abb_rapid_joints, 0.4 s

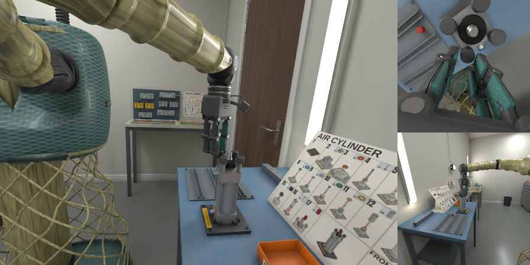R joints 121 70 59 122 97 83 99, 603 -366 219, 0 -1 -100, -77 -64 0, 26. Torso joints 716. Base. Camera 471 -862 376, 16 96 -22, 99 -15 6
MoveAbsJ [120.7,69.7,58.8,121.6,97.5,83.2,98.7], vmax, fine, tool0;
g_MoveTo 25.9;
Set_torso [715.9];
Set_base [0.0,0.0,0.0];

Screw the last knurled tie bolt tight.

MoveAbsJ [120.0,71.8,60.1,121.9,97.1,84.4,51.9], vmax, fine, tool0;
